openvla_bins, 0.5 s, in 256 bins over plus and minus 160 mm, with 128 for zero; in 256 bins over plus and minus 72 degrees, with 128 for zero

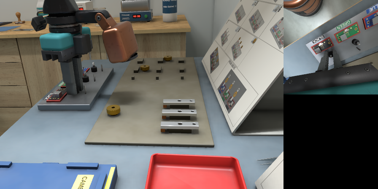R -146 -16 578, 5 92 38, 35 -37 86, 15. Camera 230, -5 -92 -38

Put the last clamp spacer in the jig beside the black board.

128 129 129 128 128 128 71
